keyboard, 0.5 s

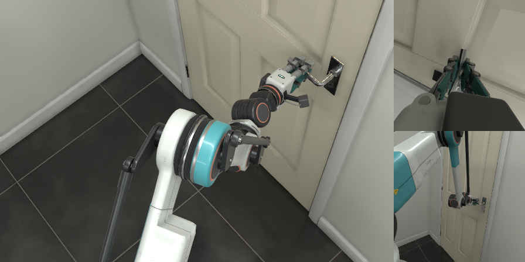R 194 1193 804, 58 34 73, 19 -94 29, 15. Camera 2212, -7 88 46, 100 8 0

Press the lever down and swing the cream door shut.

> a8 s7 i1 e1 j1 x15
